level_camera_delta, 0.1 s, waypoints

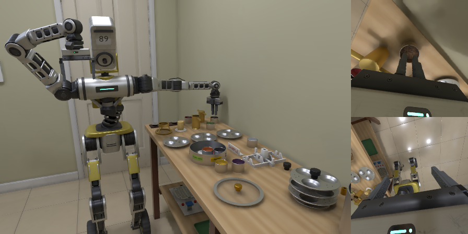R -426 125 1075, 0 100 0, -94 0 -33, 110. L 280 482 1731, 1 100 0, 76 -1 -65, 15. Base. Camera 557, 0 28 96, 100 2 0

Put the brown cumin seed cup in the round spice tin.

R500500500 L500524499500501500500 B501500500
